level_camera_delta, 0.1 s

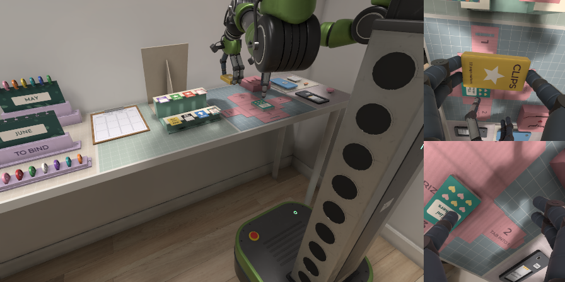R 224 338 938, -2 99 11, 22 -10 97, 99, tips 0 -58 146, 12 58 147, -12 58 147. L 65 256 851, 0 100 0, -43 0 90, 79, tips 0 49 145, 12 -47 146, -12 -47 146. Base. Camera 1199, -2 55 84, 100 3 0

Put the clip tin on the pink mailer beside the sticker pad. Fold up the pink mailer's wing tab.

R495500516512463506494t500503500i500501500m500501500 L514513499500500500485t500488499i500510500m500510500 B500500500
